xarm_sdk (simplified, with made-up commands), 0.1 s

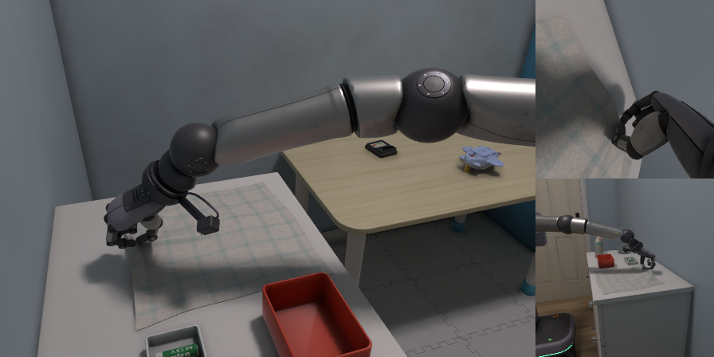R 670 -466 803, 0 -37 -93, 100 1 0, 0, tips 14 31 91, 16 43 91, 5 38 55, -9 35 49. Camera 655 128 1240, -27 -82 -50, -95 31 0
arm.set_servo_cartesian([669.6, -465.7, 802.9, -179.9, 21.8, 90.4])
arm.set_gripper_position(0)
arm.move_thumb(14.3, 30.8, 90.7)
arm.move_index(16.3, 42.8, 91.5)
arm.move_middle(5.5, 37.5, 54.9)
arm.move_ring(-8.8, 35.3, 49.1)

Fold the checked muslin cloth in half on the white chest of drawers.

arm.set_servo_cartesian([669.9, -465.7, 804.1, -179.9, 21.8, 90.4])
arm.move_thumb(14.5, 34.2, 88.9)
arm.move_index(16.9, 39.0, 90.0)
arm.move_middle(5.5, 36.7, 57.0)
arm.move_ring(-8.8, 35.1, 50.7)
